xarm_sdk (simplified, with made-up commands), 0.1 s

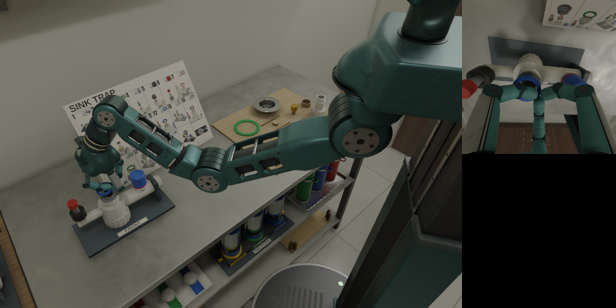R 640 70 137, -6 -4 -100, -84 -53 7, 5, tips 0 -11 136, 10 6 135, -9 5 135. Base. Camera 171 529 783, 21 -70 -68, -96 -27 -2
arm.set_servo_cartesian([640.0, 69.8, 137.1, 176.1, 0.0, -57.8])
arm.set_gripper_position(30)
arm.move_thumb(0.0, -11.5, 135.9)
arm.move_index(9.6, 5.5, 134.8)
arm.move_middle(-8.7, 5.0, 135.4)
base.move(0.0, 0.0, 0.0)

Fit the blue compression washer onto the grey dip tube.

arm.set_servo_cartesian([638.4, 72.3, 127.0, 176.1, 0.0, -57.3])
arm.set_gripper_position(0)
arm.move_thumb(0.0, -7.4, 132.3)
arm.move_index(9.6, 2.6, 133.8)
arm.move_middle(-8.8, 2.1, 135.3)
